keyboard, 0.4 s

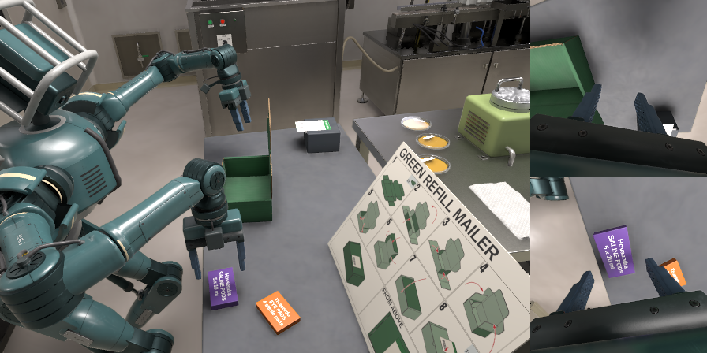R -124 580 547, 3 99 -14, 98 -1 20, 80. L -95 507 1082, 20 98 -8, 34 1 94, 52. Base. Camera 648, -3 55 84, 100 5 0

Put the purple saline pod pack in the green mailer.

R> a3 f45 w1
